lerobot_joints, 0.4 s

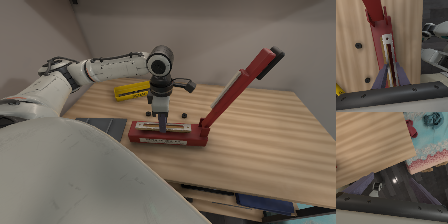R joints 114 46 -102 81 -75 98 -146, 518 -300 246, 0 0 -100, 0 -100 0, 128. L joints 64 63 -60 125 85 -102 4, 365 271 111, -1 -1 -100, -81 -59 1, 30. Torso joints 346. Base. Head 40 46. Camera 132 52 517, 53 45 -72, 64 -77 0
{"right_j1.pos": 113.8, "right_j2.pos": 46.0, "right_j3.pos": -102.3, "right_j4.pos": 80.9, "right_j5.pos": -74.7, "right_j6.pos": 97.6, "right_j7.pos": -145.9, "right_grip.pos": 100, "left_j1.pos": 63.6, "left_j2.pos": 63.3, "left_j3.pos": -59.8, "left_j4.pos": 124.7, "left_j5.pos": 84.6, "left_j6.pos": -101.6, "left_j7.pos": 3.8, "left_grip.pos": 24, "t1.pos": 346.3, "forward.pos": 0.0, "left.pos": 0.0, "turn_left.pos": 0.0, "pan.pos": 40.0, "tilt.pos": 45.8}

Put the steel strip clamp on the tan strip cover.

{"right_j1.pos": 113.8, "right_j2.pos": 46.1, "right_j3.pos": -102.3, "right_j4.pos": 80.9, "right_j5.pos": -74.7, "right_j6.pos": 97.6, "right_j7.pos": -145.9, "right_grip.pos": 100, "left_j1.pos": 63.2, "left_j2.pos": 63.5, "left_j3.pos": -60.0, "left_j4.pos": 122.0, "left_j5.pos": 83.0, "left_j6.pos": -100.8, "left_j7.pos": 0.6, "left_grip.pos": 20, "t1.pos": 346.4, "forward.pos": 0.1, "left.pos": 0.0, "turn_left.pos": 0.0, "pan.pos": 40.0, "tilt.pos": 45.8}
